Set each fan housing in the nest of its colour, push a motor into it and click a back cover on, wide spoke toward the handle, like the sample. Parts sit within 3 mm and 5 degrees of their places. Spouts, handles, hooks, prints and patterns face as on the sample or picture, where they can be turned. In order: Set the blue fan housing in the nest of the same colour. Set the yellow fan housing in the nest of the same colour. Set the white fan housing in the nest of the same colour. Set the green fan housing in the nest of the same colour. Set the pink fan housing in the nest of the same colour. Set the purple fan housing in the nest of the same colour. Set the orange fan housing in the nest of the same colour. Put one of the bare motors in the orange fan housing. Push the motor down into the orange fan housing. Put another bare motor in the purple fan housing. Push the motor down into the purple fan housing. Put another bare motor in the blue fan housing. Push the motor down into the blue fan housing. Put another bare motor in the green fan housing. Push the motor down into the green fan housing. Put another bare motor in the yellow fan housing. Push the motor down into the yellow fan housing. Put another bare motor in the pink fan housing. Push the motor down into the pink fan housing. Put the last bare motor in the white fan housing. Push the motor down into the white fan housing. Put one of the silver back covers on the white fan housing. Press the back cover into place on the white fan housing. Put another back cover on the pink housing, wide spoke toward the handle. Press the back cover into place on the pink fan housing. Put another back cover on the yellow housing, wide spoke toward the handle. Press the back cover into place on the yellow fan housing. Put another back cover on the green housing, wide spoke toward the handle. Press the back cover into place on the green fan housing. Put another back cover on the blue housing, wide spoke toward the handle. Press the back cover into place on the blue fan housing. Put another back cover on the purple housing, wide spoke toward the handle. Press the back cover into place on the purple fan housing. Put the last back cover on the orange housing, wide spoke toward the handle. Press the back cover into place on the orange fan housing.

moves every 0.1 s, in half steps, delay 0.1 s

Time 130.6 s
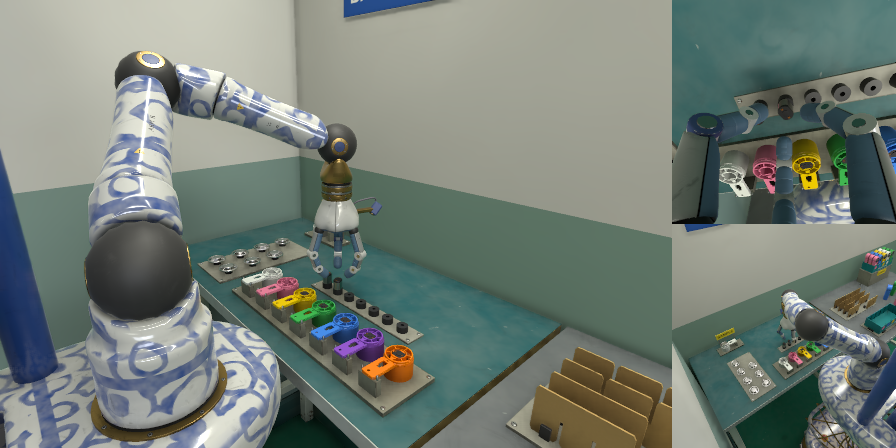C519 R498587440498600501494501400038t500473647i523514646m477514647e425497421

R500518500501500498500t500505500i497498501m505497500
R501532498501502498500t500505500i496498500
R500528500t500505500i495497500m505497500
R502514501t500505500i495497500m505497500
Rt500505500i495497500m505497500
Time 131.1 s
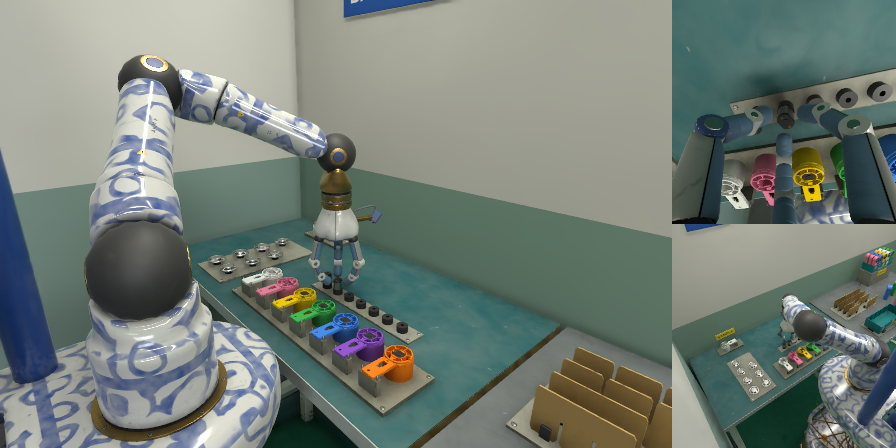C519 R498592441499600501493501400026t500480647i519511647m483510647e426499423

Rt500505500i495497500m505497500
R498500499t500505500i495497500m505497500
Rt500505500i495497500m505497500
R500498500t500502499i497498498m503498498
R500494500t500504497i493496495m507496495
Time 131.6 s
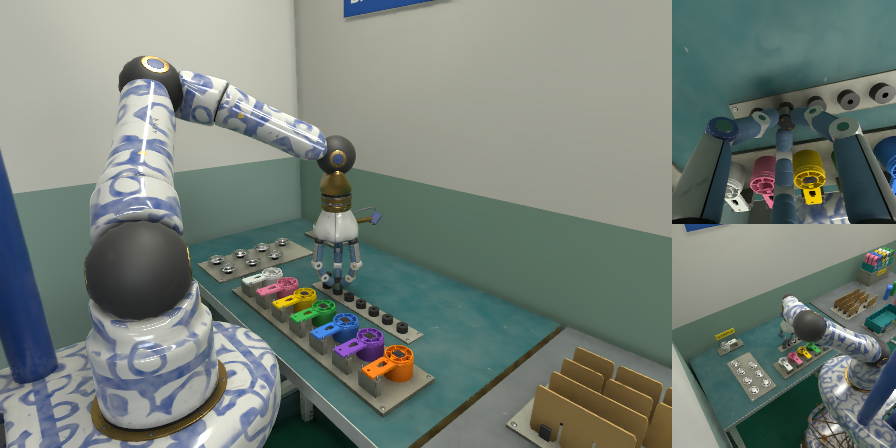C519 R498592441499600501493501400014t500486647i514508648m487507648e426499423

R501474498t500507496i490494494m510494494
R497454498500494500500e489484485
R475450497500468500500
R450456491498438499500
R436470485498420499500m509496495
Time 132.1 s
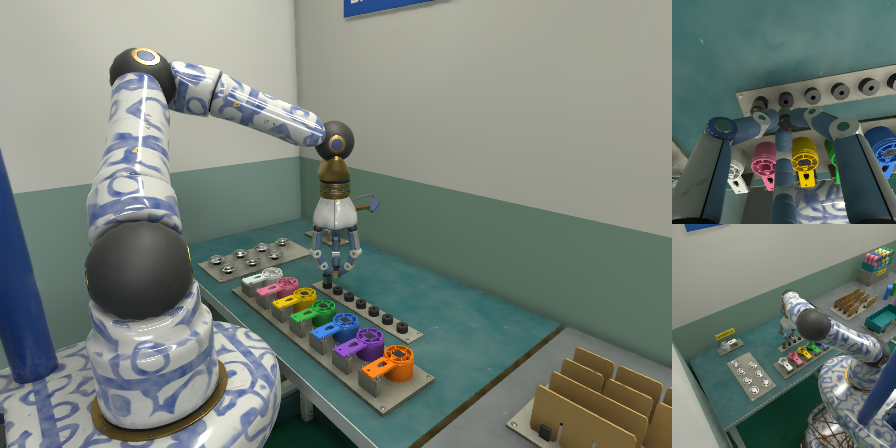C519 R495584440499600501509501400013t500486646i513508646m488506647e421492416

R433484486499414502500
R432496487499412502500e475458439
R433502486497414500500
R441508486498426499500
R454512491500442500500
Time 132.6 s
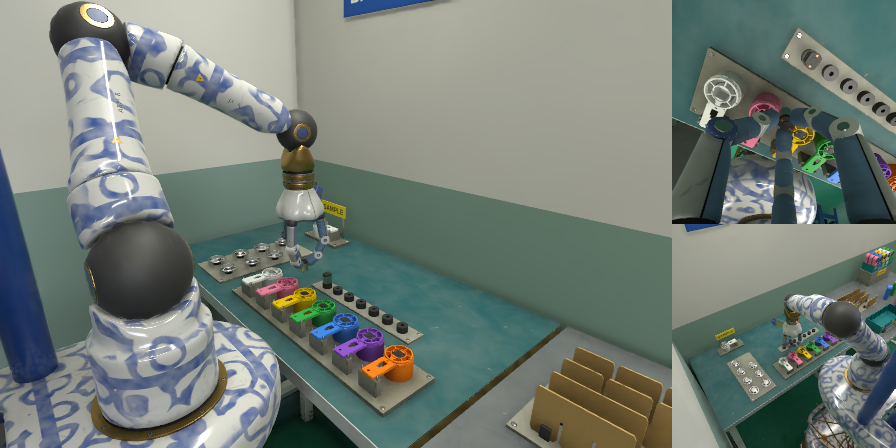C519 R477581436499600500576501435013t500486646i513508646m488507646e414481399

R474508495499466502500
hold
hold
hold
R500512497502498504500
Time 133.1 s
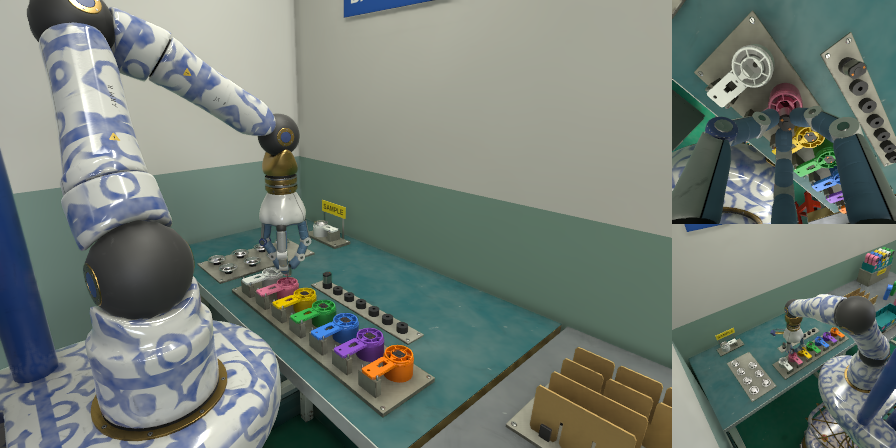C519 R473582435499600500588501452013t500486646i513508646m488507646e414479396

R499522494504494505500
R501524496502494504500
R500520500
R499516502
R500510500
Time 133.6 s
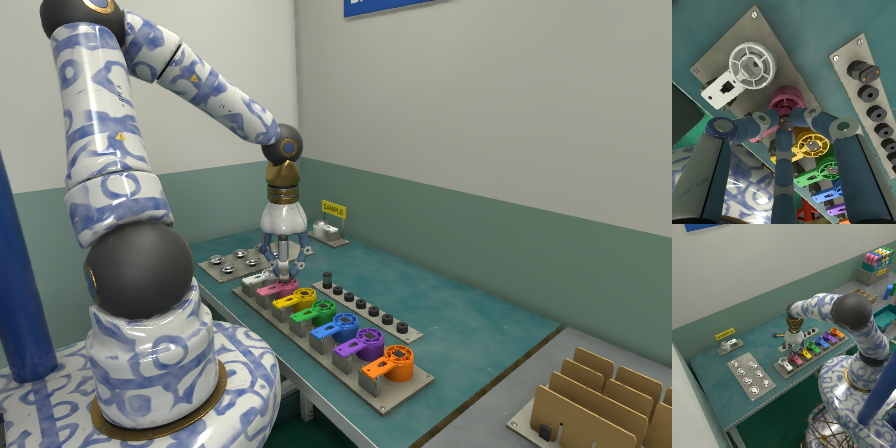C519 R472587434496600501589504455013t500486646i513508646m488507646e418479399

R500506500
R500502500
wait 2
Rt500503498i496497498m504498498
R500502500t500501500i499500500m501500500
Rt500499500i501501500m499500500
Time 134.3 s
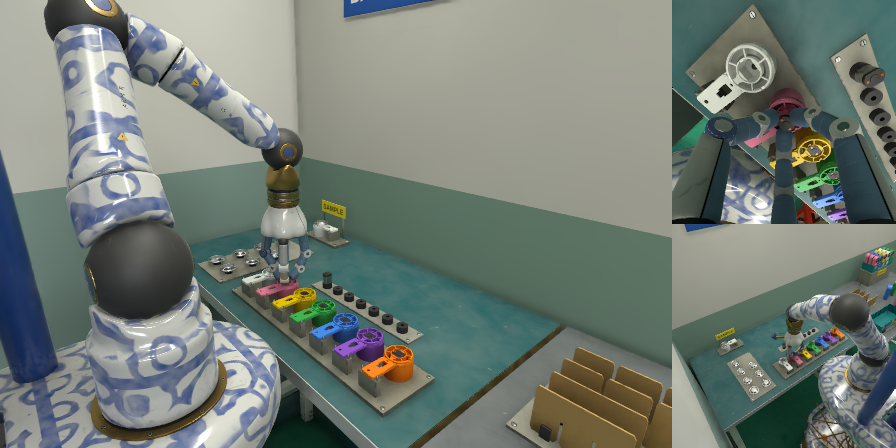C519 R472588434496600501589504455014t500485646i514508646m488507646e418479399

R500500500t500498500i502501500m498501500
R500496500t500498500i502501500
R498494499t500497500i503501500m497502500
R489492492t500492500i507504500m492505500
R479494485500500497500t500491500i507504500m491505500
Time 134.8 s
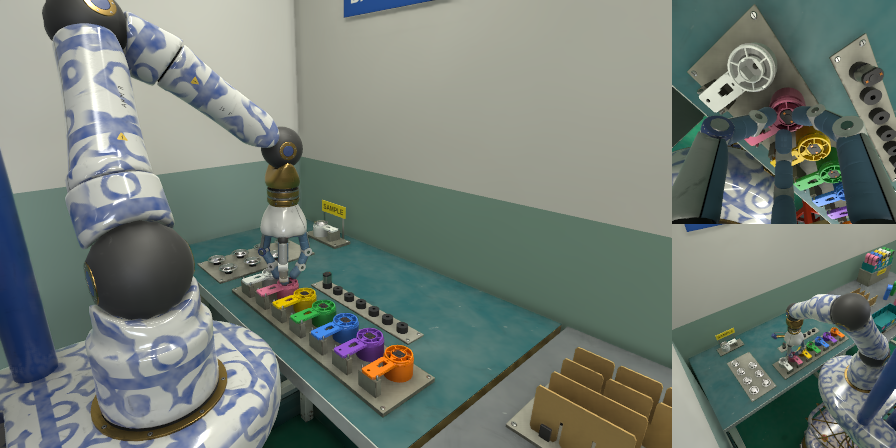C519 R471587434496600501589504455023t500480647i518510646m484509646e417479397

R476498482498498496500t500493500m493504500
R478506486497498498500i503502500
R488516493
R496524499
R498526499
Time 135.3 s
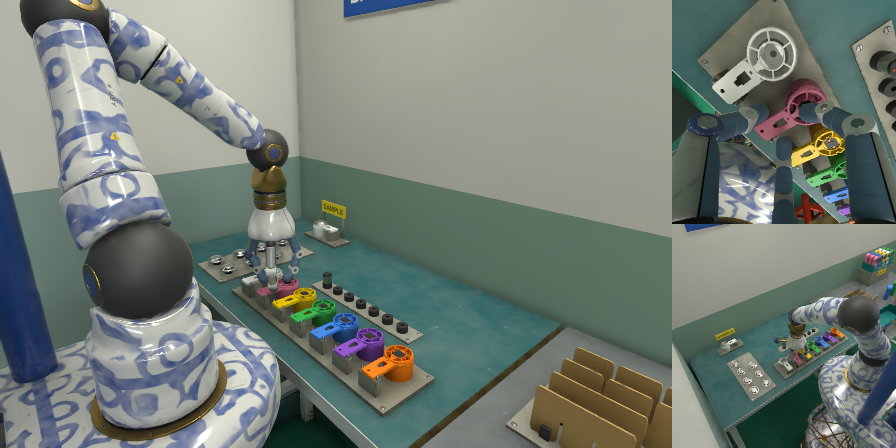C519 R467589431499600500590502456036t500473647i522512644m477513646e414478395

R497530498
Ri503502505
Ri504503507
R495522494i505503508
Ri506504509
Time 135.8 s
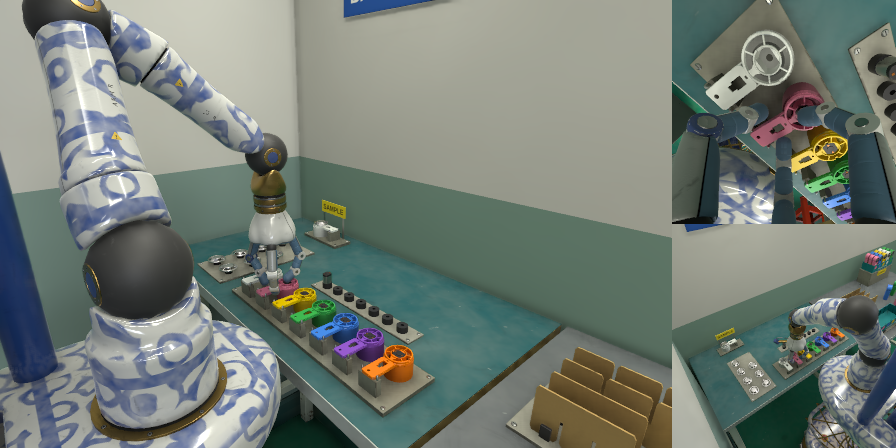C519 R468590432500600502590501456035t500473647i520511641m477513646e414479395

R494518495i507504510
R494498495i508505510e495506504
R500480497496502505500i509506510e495502496
R534476518496518505500
R572478540498534503500i504503501
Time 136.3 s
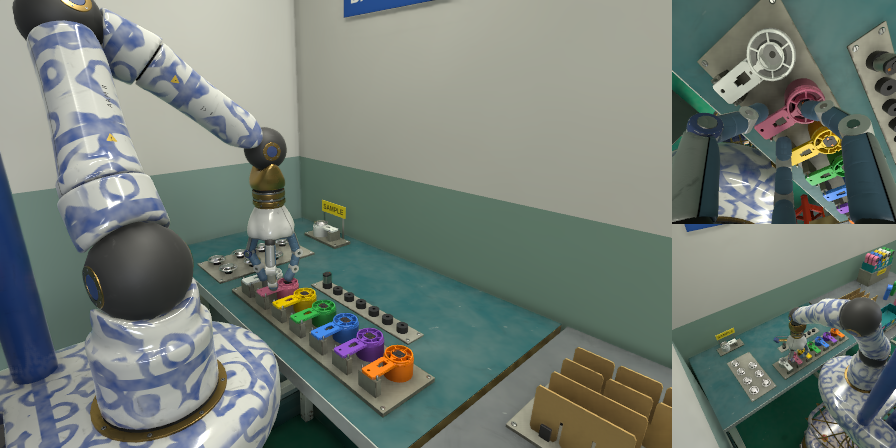C519 R470586433499600501588501452041t500473647i528516652m477513646e413479395

R593488556499544502500i496498496
R593498556497546500500i495497495
R582508548498540499500
R563514536500530500500
R535510520503516500500
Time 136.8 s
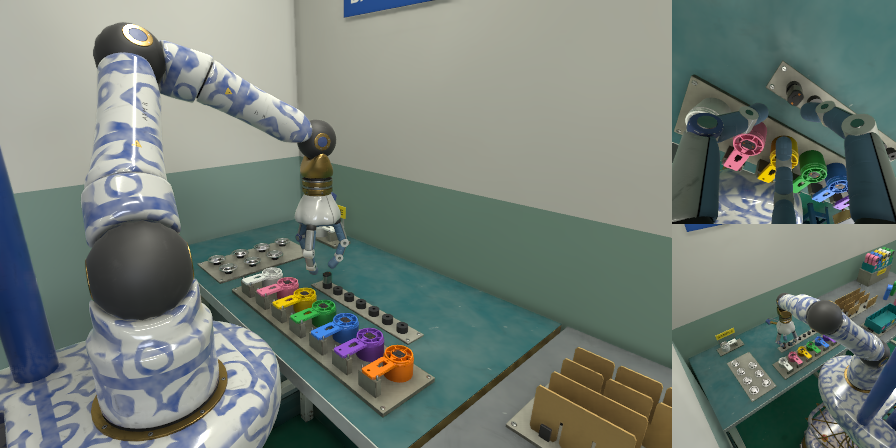C519 R491587446498600499565500424038t500473647i523514647m477513646e425490416

hold
R500498500501500498500
hold
R500502500t500503500i497498500m502499500e494506505
R499518502501500498500t500505500i495497500m504498500
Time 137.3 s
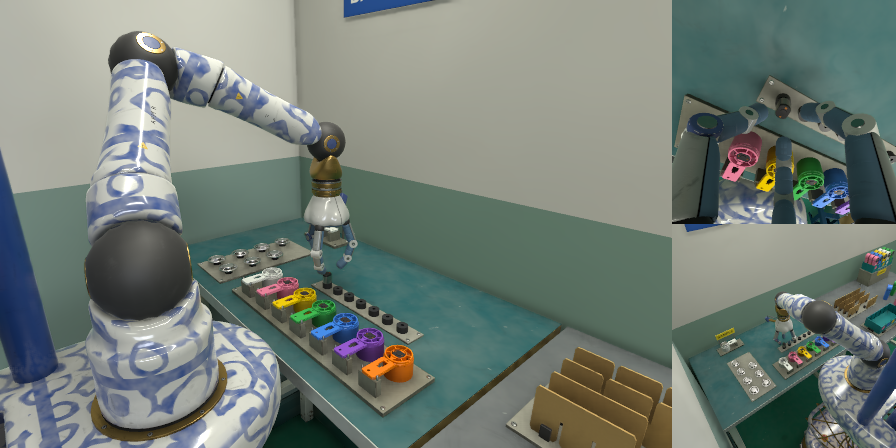C519 R493587446498600499563501422037t500474647i523513647m477513646e426492417

R499532502t500505500
R500528500t500505500i495497500m504498500
R500516500t500505500i495497500m504498500
Rt500505500i495497500m504498500
Rt500505500i495497500m504498500
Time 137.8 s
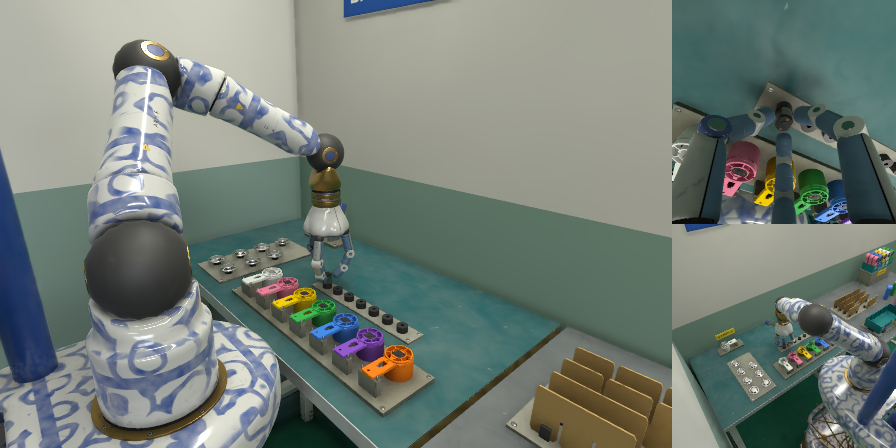C519 R493592447499600500563500422021t500482647i515509647m483510646e426494419

Rt500505500i495497500m504498500
Rt500505500i495497500m504498500
R500498500t500500499i499499499m502499500
R500492500t500503498i495496497m504498498
R500476500t500507496i491494494m508495495
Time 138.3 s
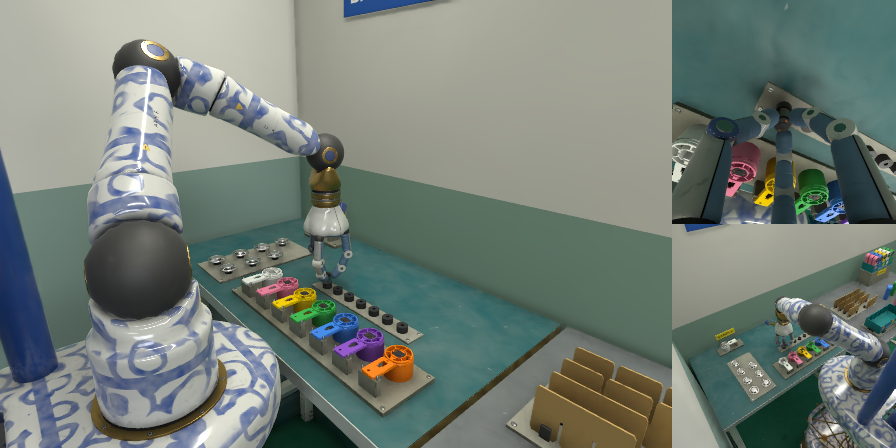C519 R493592447499600500563501422015t500485647i512507647m485508647e426493419

R497458498500494500500t500508496i490494494m509495495
R481454499500472500500
R466458500500448500500t500507497i491495495
R454472501500432500500e483466455
R452484502500424500500
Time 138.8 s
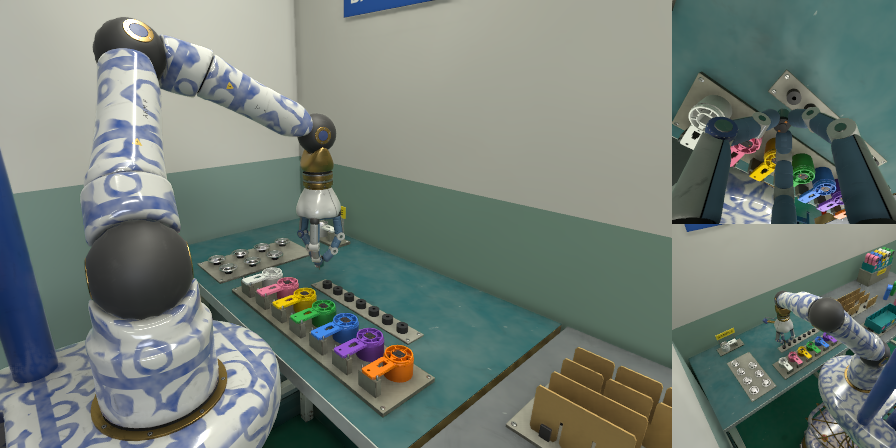C519 R487582447499600500585501447013t500486646i511507646m486508646e423485410

R450492501499422502500
R450494501499422502500
R450496501500422500500
R450498501500422500500e500476463
R450502501499424502500
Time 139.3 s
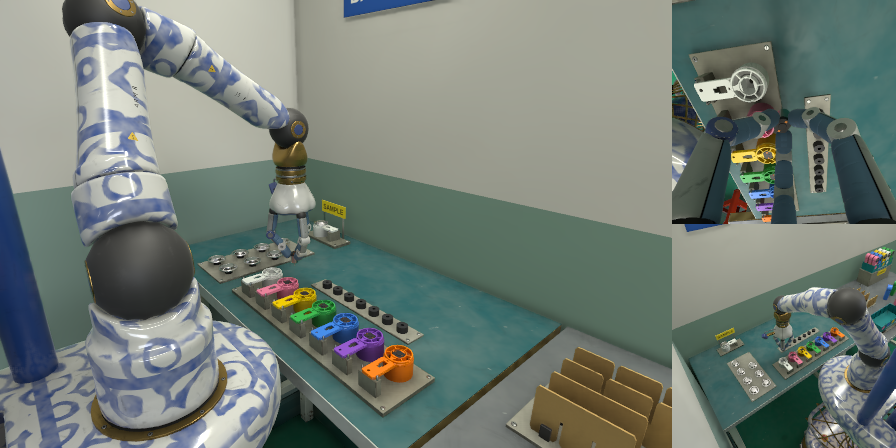C519 R473580447499600500599501516013t500486646i511507646m486508646e423477398

R450504501499426502500
R457508498499434502500
R466510500500448500500
R482508501500470500500
hold
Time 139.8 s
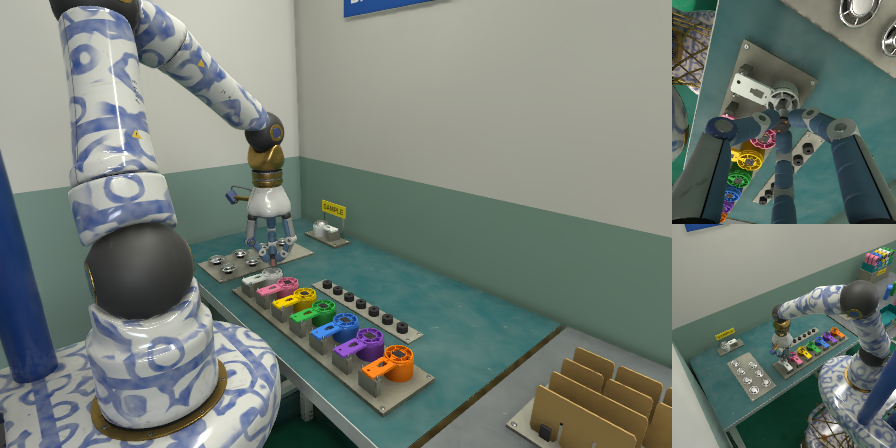C519 R463582447499600500578501563013t500486646i511507646m486508646e424474393

hold
hold
R500510500500496500500
R499520502498492499500
R500524503
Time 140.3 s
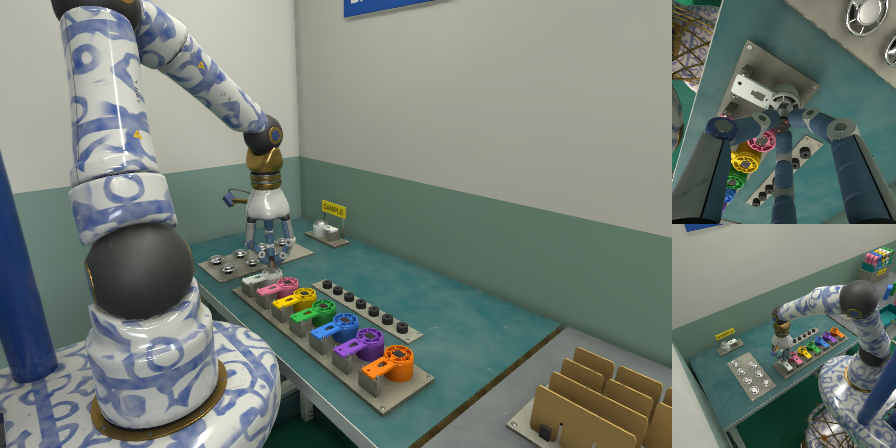C519 R463584447499600499575501566013t500486646i511507646m486508646e424475394

R502520501
R501516498
R498510499
R500504500
hold
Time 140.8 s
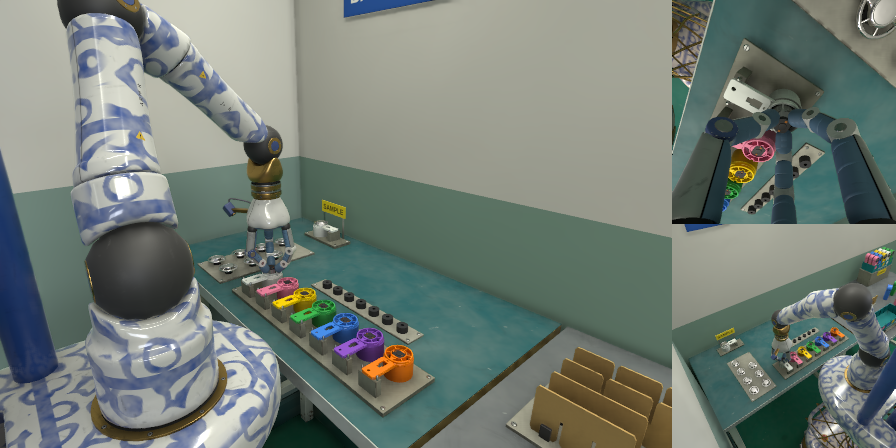C519 R463588447500600499575501566013t500486646i511507646m486508646e424476397

hold
hold
R500500500t500504499i496497498m504497498
R500502500t500501500i499500500m501500500
Rt500499500i501500500m499501500
R500500500t500498500i502501500m499501500
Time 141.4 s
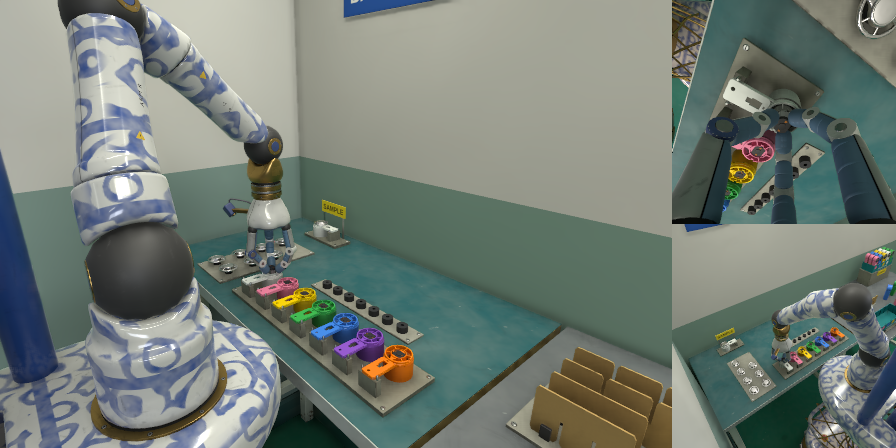C519 R464588447500600499575501566015t500485647i512507647m485509647e424476397

R500496500t500498500i502501500m498501500
R502492501t500497500i503502500
R511492508t500491500i508505500m493504500e498504506
R521494515t500490500i509505500m493504500e503510517
R524500518502500501500m495503500e506512522
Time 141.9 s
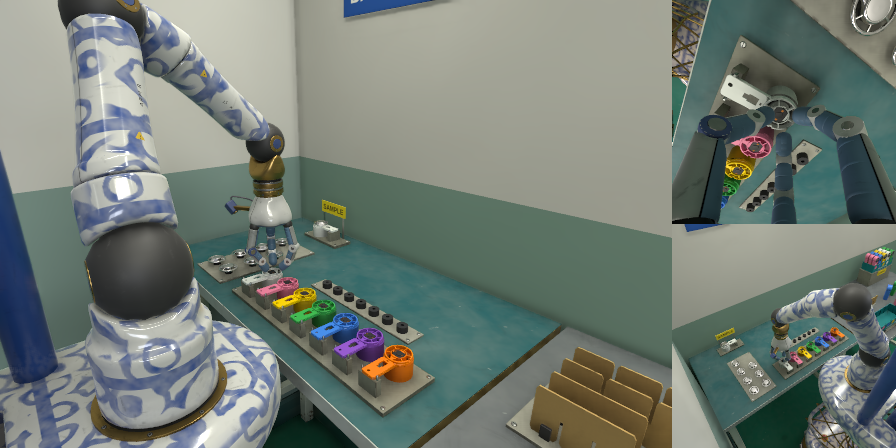C519 R466587448500600499575501566031t500476647i519511647m479512647e424477398

R523506517
R516516509
R505524504
R500526500
R502530501
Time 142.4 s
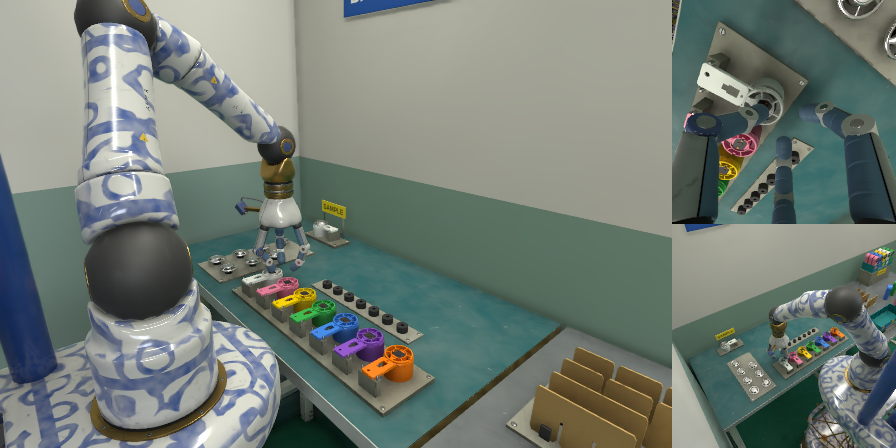C519 R468589450498600499575502566036t500475645i523513647m477513647e426479402

R502530504t500497502
Rt500497503
Rt500496504
R503526502t500495505
R503522502t500490506i504502500m496503500
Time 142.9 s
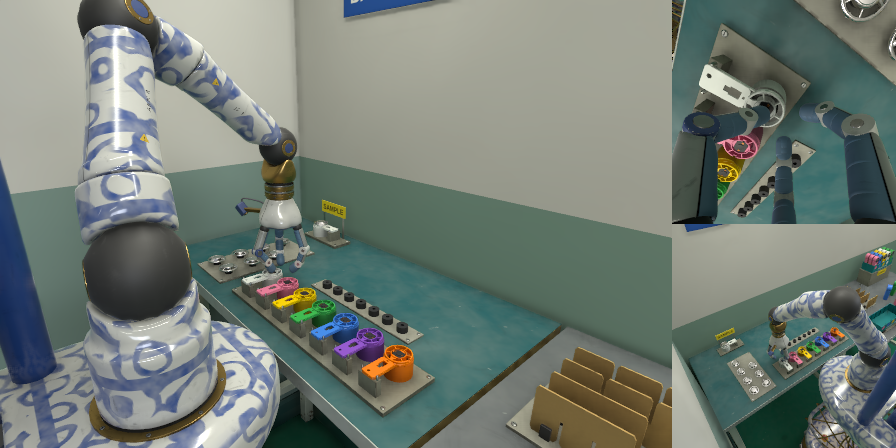C519 R468589450497600498575504566035t500476643i523513647m477513647e427479403

R503504502t500482506i509505500m491505500
R496486505504498495500t500475505i511507500m489507500
R469480512504494495500t500475503i509505500
R440482521502490497500t500487500m495503500
R421494534501486498500t500504498
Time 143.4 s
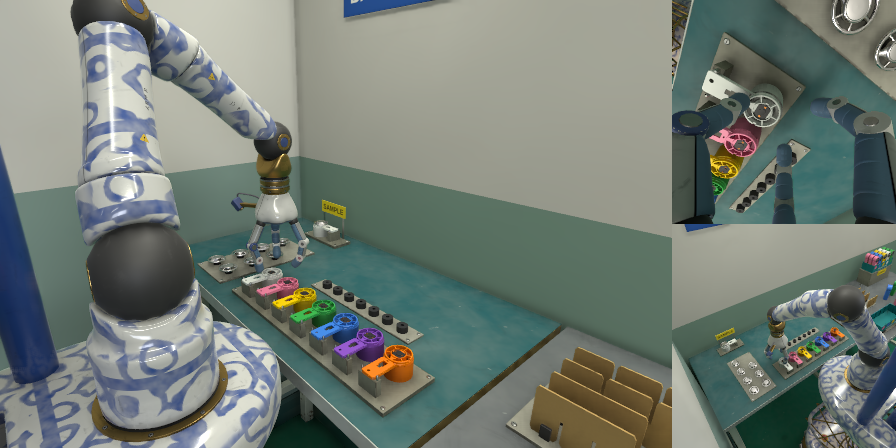C519 R463586453499600499572501569070t500450649i534520647m466520647e424478399

R412506539500484500500t500509498e458512499
R406512540500484500500e456518505
R408516537500484500500e461518506
R423518530502486501500e467518508
R441520523502488501500e474516508
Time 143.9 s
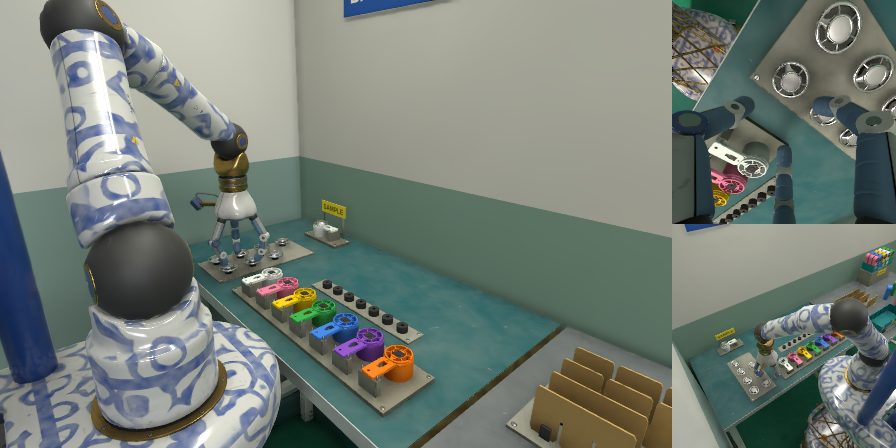C519 R440589462499600499562501578065t500459647i535520647m465520647e413482400

R465512514
hold
hold
hold
R503520500500498500500t500503500i497498500m502498500
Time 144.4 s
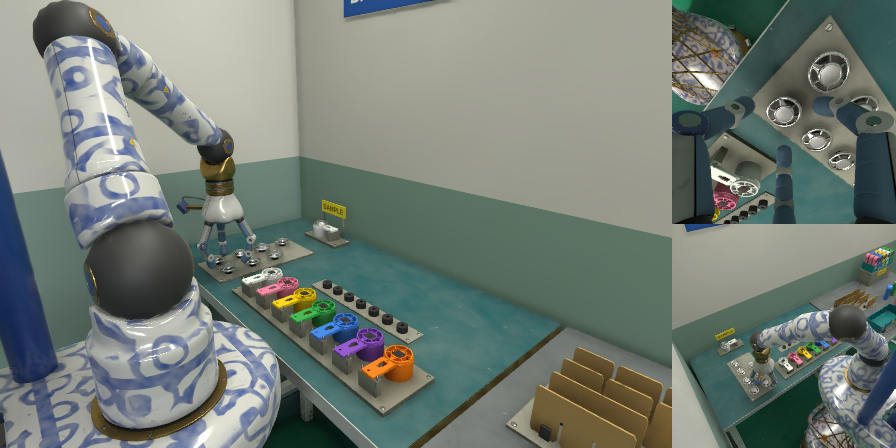C519 R435591464499600499560501580065t500459647i535520647m465520647e412483401

R503538500500496500500t500506500i495497500m504497500
R503532500m505497500
R501514498t500506500i495497500m505497500
Rt500506500i495497500m505497500
Rt500506500i495497500m505497500
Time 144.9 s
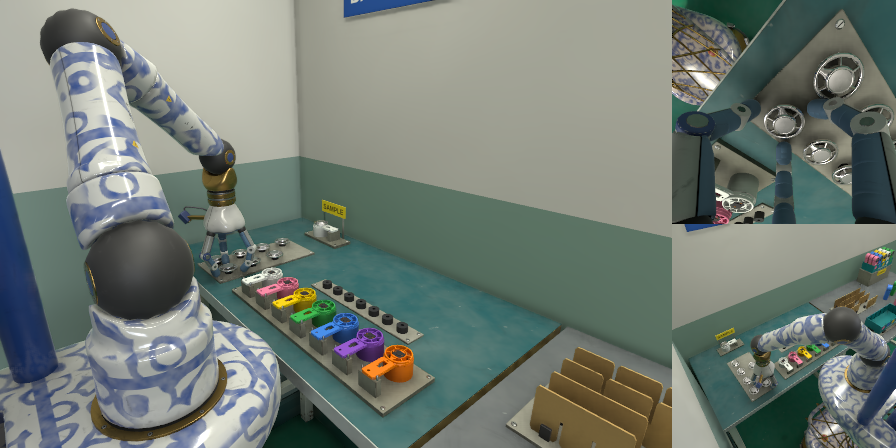C519 R436596464499600499558501581050t500467647i529516647m471516647e412486404

Rt500506500i495497500m505497500
Rt500506500i495497500m505497500
R500498500t500506500i495497500m505497500
R500492500t500501500i499500500m502499500
R500474500t500504498i495497498m505497498
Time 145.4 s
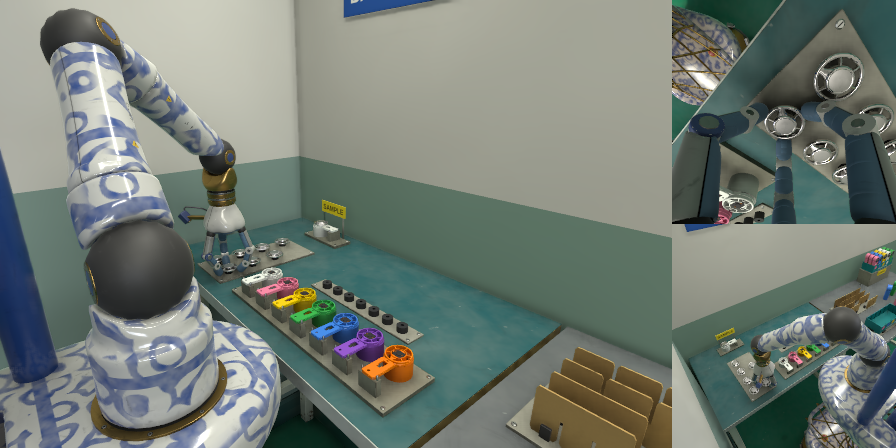C519 R436596464499600499558501581039t500473648i524514648m476514647e412485404

R502456497500496500500t500506497i492495496m507496496
R521442485500486500500t500505498i494496498m505497498
R542438474500474500500i495497498
R564450460500460500500
R577468450500450500500i494496498m506497498e552464466
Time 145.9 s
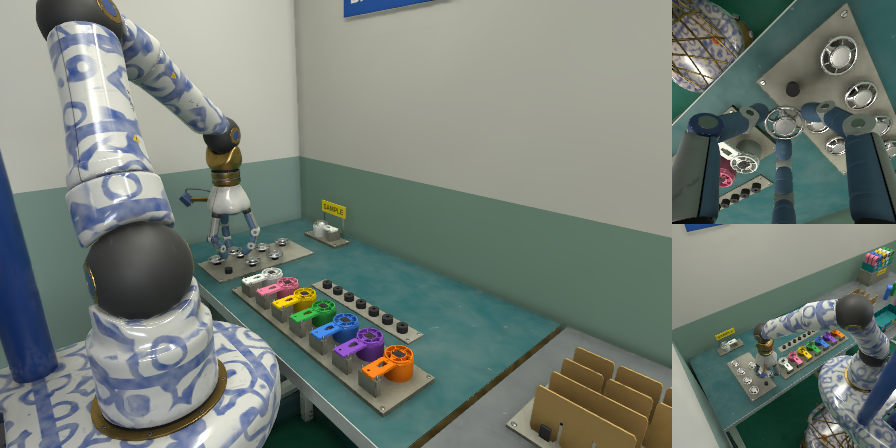C519 R444582459499600500543500590038t500474647i524514647m476513647e420476395

R583484444498444499500t500505498
R585496446498444499500i493495497
R572510456498454499500
R552520466498466499500
R526516482498482499500m507496498
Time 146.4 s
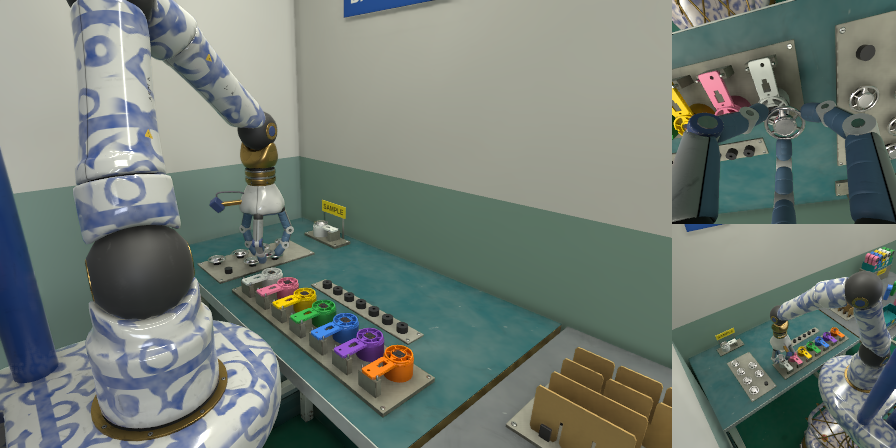C519 R463582447499600500500500600038t500474646i524514647m477514647e432471390

R509506494
hold
hold
R498512499501502498500
R498526499
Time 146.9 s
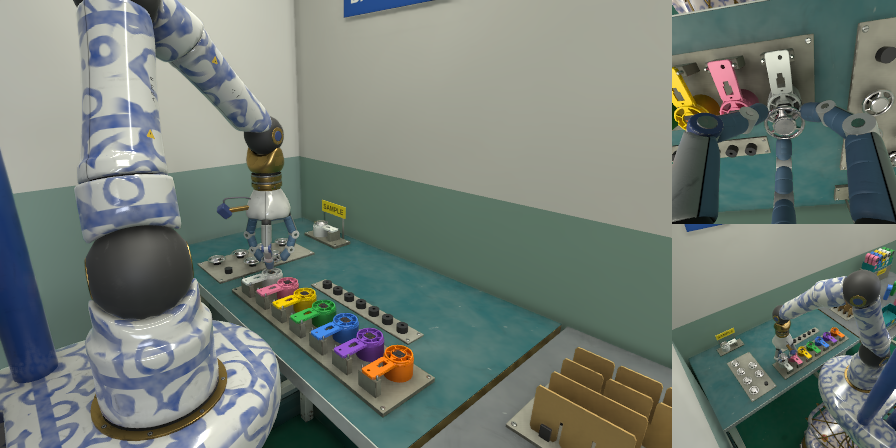C519 R464584446499600500498500600038t500474647i524513647m477513647e432471391

R500528500501502498500
R501522498
R501514498
R500508500
hold
